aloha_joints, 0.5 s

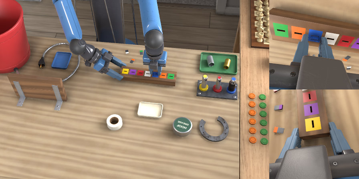R joints -22 22 40 63 -50 -96, 512 123 26, 13 78 -61, 99 -16 0, 60. L joints 7 23 60 -2 -91 -16, 533 278 49, -14 2 -99, -17 -99 0, 25. Torso joints 799. Camera 1647 279 1338, -62 -6 -79, -2 100 -5
[0.119, 0.401, 1.055, -0.039, -1.589, -0.283, 0.26, -0.387, 0.389, 0.702, 1.094, -0.866, -1.677, 0.64, 0.799]

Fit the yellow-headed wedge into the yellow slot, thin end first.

[0.129, 0.254, 1.338, -0.031, -1.697, -0.437, 0.32, -0.392, 0.387, 0.702, 1.085, -0.859, -1.672, 0.53, 0.798]
